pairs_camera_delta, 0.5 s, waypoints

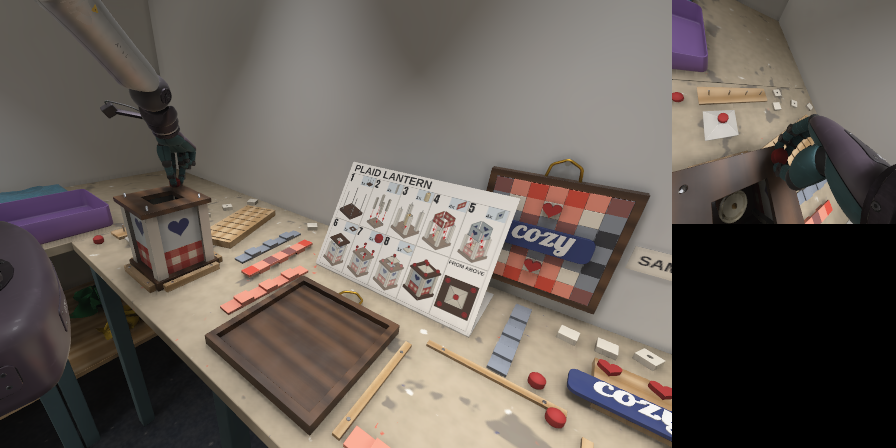R -423 -115 830, -3 95 31, -12 -31 94, 15, tips 14 32 124, 25 63 125, 6 61 124, -10 42 56, -22 42 51. Base. Camera 466, 4 -91 -41

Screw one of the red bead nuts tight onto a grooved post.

position x=-1 y=-1 z=+1 rotation rx=-0.1 ry=+8.5 rz=+3.6 grip=-15 thumb thumb_x=+10 thumb_y=+40 thumb_z=-21 index index_x=-5 index_y=-21 index_z=-8 middle middle_x=-1 middle_y=-17 middle_z=-9 ring ring_x=+0 ring_y=-1 ring_z=+1 little little_x=+0 little_y=+0 little_z=+0 | base forward=+0 left=+0 turn_left=+0.0
